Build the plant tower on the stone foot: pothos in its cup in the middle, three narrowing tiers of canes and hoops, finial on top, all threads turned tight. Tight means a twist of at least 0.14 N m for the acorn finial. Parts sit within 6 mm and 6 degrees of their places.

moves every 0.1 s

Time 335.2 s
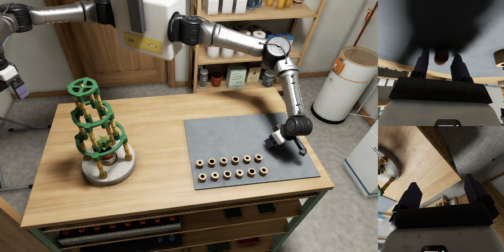C547 R340652431500600500408500539094e321617510 L597714432476590535418500443049e593636487

hold
hold
L501500500500500499460
L500500500500500500460
L500500500500500500460
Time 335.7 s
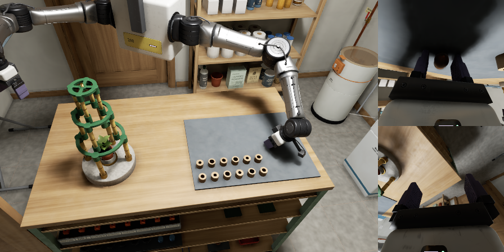C547 R340652431500600500408500539094e321617510 L597715431476590535417500444049e592636486

hold
L500500501500500500460
L500500501500500500465
L500500500
hold
hold
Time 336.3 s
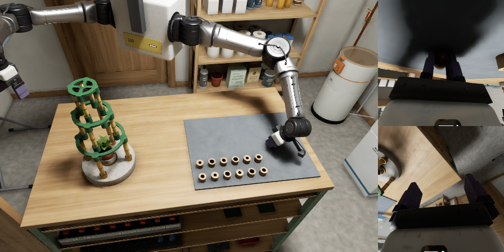C547 R340652431500600500408500539094e321617510 L597715432476591535417500444027e592636486

hold
L498487500
L492474499499500500500
L479468496494502499500
L464469493490504498500
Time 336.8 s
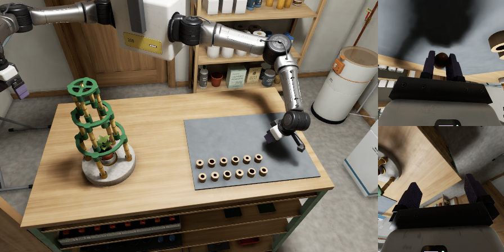C547 R340652431500600500408500539094e321617510 L591705431478593530416498445027e594635492

L455470491488504497500
L452471490488504497500
L452471490488504498500e502503510
L452470490488505498500e501503505
L453471491488505498500e500501500
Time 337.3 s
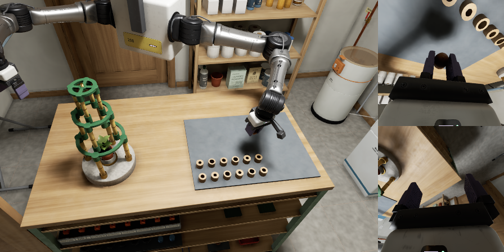C547 R340652431500600500408500539094e321617510 L567690426485598511412492453027e596636499

L452471490488505497500e499501495
L452470490488504497500
L452470490488504497500
L453470490488505498500
L453470490488505498500
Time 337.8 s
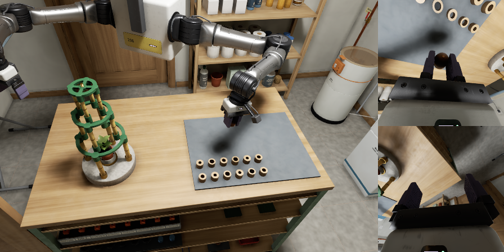C547 R340652431500600500408500539094e321617510 L542674421490599490408487463027e594635493

L452470490488505497500
L452470490488504497500
L452469490487505497500
L453470491487505498500
L452469491488505497500
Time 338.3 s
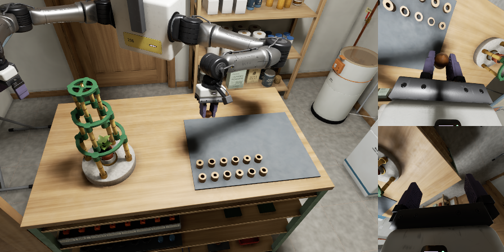C547 R340652431500600500408500539094e321617510 L518659416494595469405485474027e588630477

L452469490488504497500
L451469490488504497500e474480461
L452469490487505498500e470478463
L452469490487505497500e467475464
L452469491488505497500
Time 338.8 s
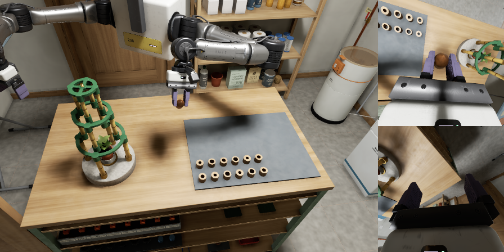C547 R340652431500600500408500539094e321617510 L493643411496586450402486485027e574619457

L452468491488505497500
L452468491487504497500
L451469491487504497500
L452469491487505497500
L452469491488505497500e457475481
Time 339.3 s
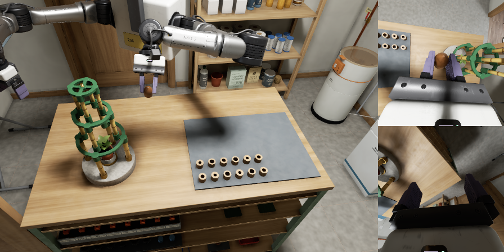C547 R340652431500600500408500539094e321617510 L468626406495573432401490496027e553607442

L452468491488505497500e456474485
L452468491487505497500e455476487
L451468491487505498500e455479490
L450469491487505498500e454480492
L450473491487505497500e453482494
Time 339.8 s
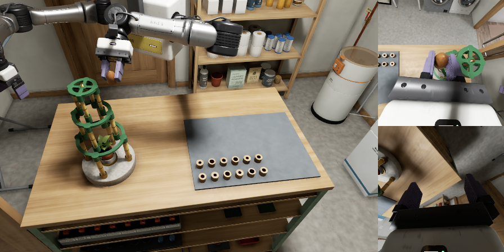C547 R340652431500600500408500539094e321617510 L443610402492557418400495505027e530595436

L449480491487504497500e453486495
L450490492488504497500e454491496
L462501494491503498500e466498497
L476507496495503499500e480502497
L490507498
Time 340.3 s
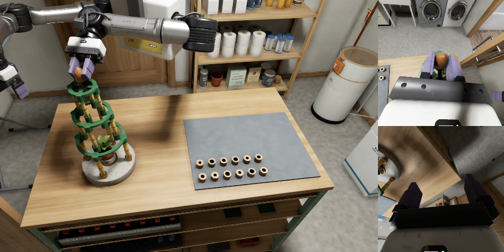C547 R340652431500600500408500539094e321617510 L423608399490544411401500511027e510591434

hold
L500501500500500500500
hold
hold
L500503501501500499500
L500506502503500499500
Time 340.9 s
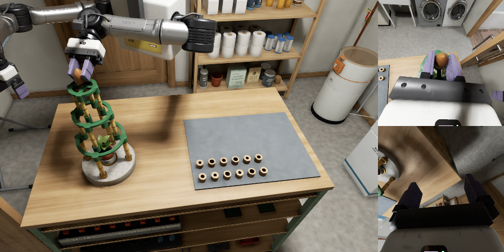C547 R340652431500600500408500539094e321617510 L423609399490545411401500512027e509592434

L500508501
L500508500
L500508500
L500507500
hold
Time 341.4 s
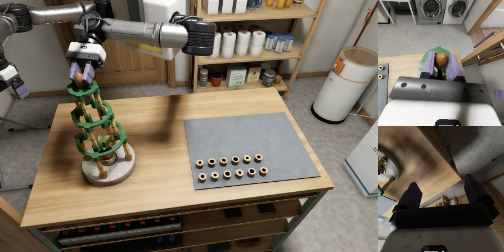C547 R340652431500600500408500539094e321617510 L423613399490546412401500512027e509594433

L500503500
hold
hold
L500500500
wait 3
L500501500500500500513
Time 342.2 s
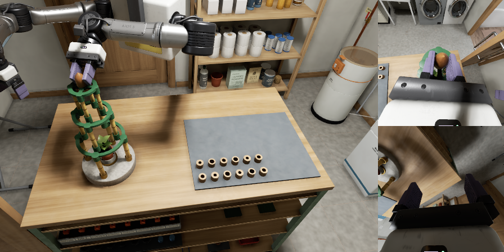C547 R340652431500600500408500539094e321617510 L423612399490547412401500512027e509594433

hold
R500500501 L500500501
hold
hold
L500500500
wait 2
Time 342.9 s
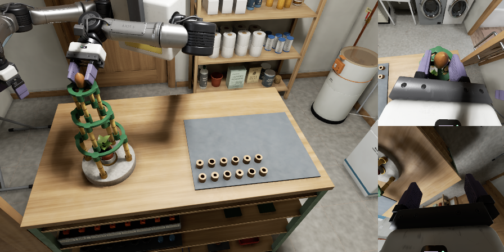C547 R340652431500600500408500539094e321617510 L423613399490547412401500512040e509594433

L500501499507500499500
L500502498515500498500
L499501498519500498500
L499500499519500498500
L500500499519500498500
